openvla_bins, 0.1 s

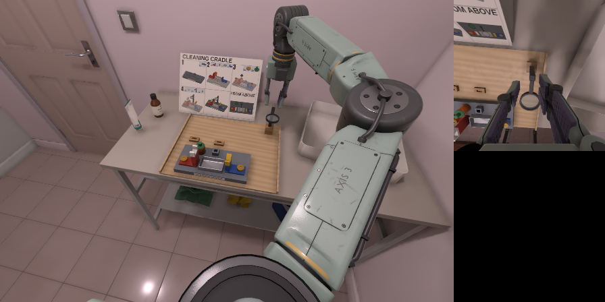R 167 -181 708, -1 66 75, 99 10 -8, 34. Camera 567, 0 -67 -74

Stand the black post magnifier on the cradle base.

130 128 130 127 131 131 72
